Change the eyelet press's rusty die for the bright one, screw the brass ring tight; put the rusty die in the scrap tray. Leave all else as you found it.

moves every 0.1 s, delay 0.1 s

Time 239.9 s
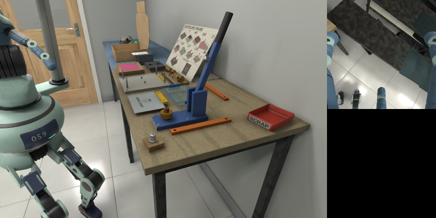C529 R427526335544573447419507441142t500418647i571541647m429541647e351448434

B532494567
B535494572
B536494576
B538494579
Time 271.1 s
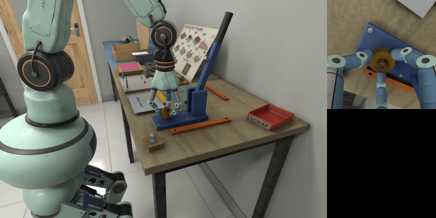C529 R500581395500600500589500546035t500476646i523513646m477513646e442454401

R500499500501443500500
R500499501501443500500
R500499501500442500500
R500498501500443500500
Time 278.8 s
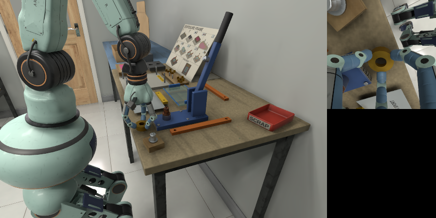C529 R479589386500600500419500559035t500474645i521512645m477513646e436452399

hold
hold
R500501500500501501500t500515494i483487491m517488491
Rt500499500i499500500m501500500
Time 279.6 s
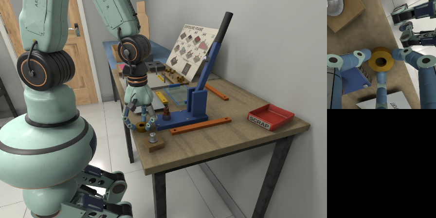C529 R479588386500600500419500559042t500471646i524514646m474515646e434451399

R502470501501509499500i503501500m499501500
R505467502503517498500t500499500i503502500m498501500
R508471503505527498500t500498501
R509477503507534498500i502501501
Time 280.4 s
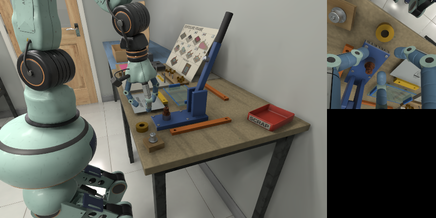C529 R485568389509599511479491597049t500468646i528516647m471516647e419448403

R510494504510536501500
R510495504511537502500
R510496504511537502500
R510498504512535503500
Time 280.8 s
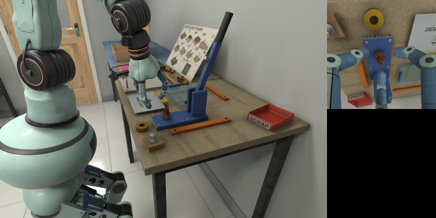C529 R489566390514597519527478594049t500468646i528516647m472516647e419448403

R510499503513536504500
R510500503513536505500
R510501504514535505500
R510502504514534506500
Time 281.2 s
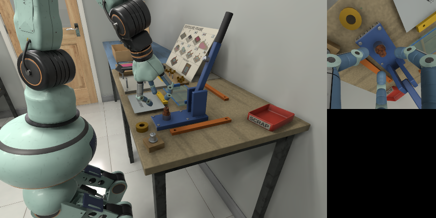C529 R494565392522593528576465555049t500468646i528516647m472516647e422449402

R510503503515534507500
R510505504515533507500
R509509504515532508500
R508513503514528508500
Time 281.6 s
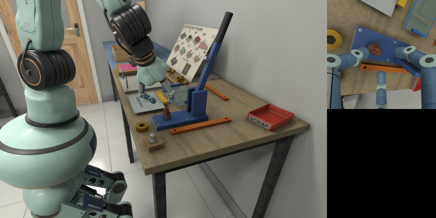C529 R498567394528589535594467509049t500468646i528516647m472516647e426449400

R504519501509517505500
R501522500
R499519500
R500514500
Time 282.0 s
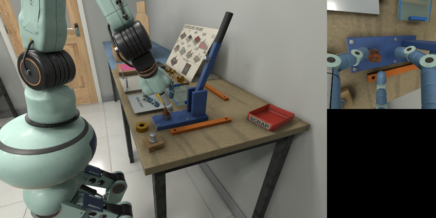C529 R500575395531587539595475480049t500468646i528516647m472516647e436452396

R500507500500500500500
hold
hold
Rt500505500i495497500m505497500
R499500499
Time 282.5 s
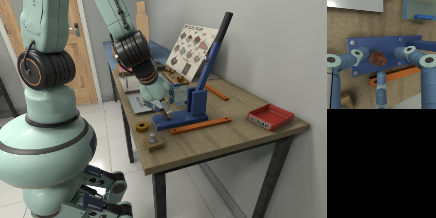C529 R500578395531587539595475480049t500468646i528516647m472516647e438452395

Rt500505500i495497500m505497500
Rt500505500i495497500m505497500
Rt500505500i495497500m505497500
Rt500505500i495497500m505497500
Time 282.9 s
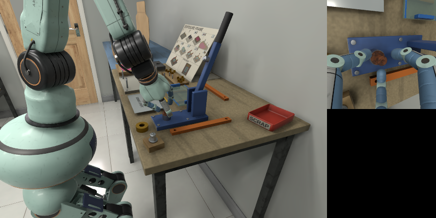C529 R500578395531587539595475480035t500474646i522513647m478513647e438452395

Rt500505500i495497499m505497499
Rt500505500i495497499m505497499
Rt500505500i495497500m505497500
Rt500505500m504498500
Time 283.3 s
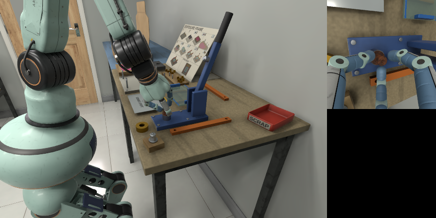C529 R500578395531587539595475480022t500481646i516509646m483509646e438452395

Rt500505500i496498500m504498500
Rt500505500i495497500m505498500
Rt500503500i497499500m501500500
Rt500510495i486492492m514492492
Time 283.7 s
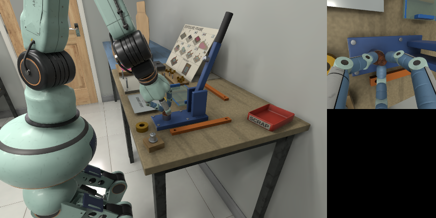C529 R500578395531587539595475480015t500485647i514508647m486508647e438452395

Rt500520487i473484479m526484480
Rt500524484i469482474m531482475
Rt500524484m530482474
Ri472484478m529483476
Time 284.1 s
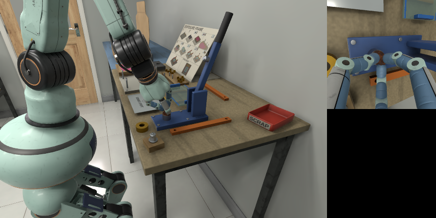C529 R500578395531587539595475480008t500488645i510506645m489506645e437452395

R500497500i471484477m530483475
R500493500t500524484i471483476m531482474
R500487500t500524483i470483474m531482472
R502483499500501499500t500525483m532481472
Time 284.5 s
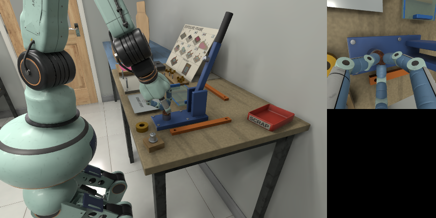C529 R500576395531587539595475480008t500488645i510506645m489506645e436452396

R509484493498502498500
R519486486496505497500
R531489478494509496500
R539491473492512495500
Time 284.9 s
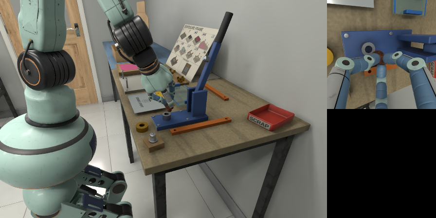C529 R506569390536587534593471475008t500489645i510506645m489506645e432451397

R543493472492515494500
R545494473493516493500
R546496474494516494500
R548498477496516494500
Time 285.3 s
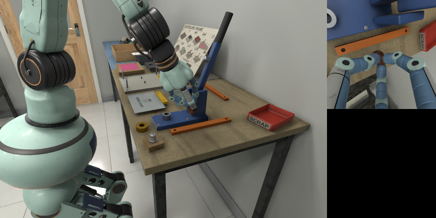C529 R525566378549586516583460460008t500489645i510506645m489506645e439453395

R550500481497514496500
R551501486498511498500
R553502494498508499500
R555502501498506500500
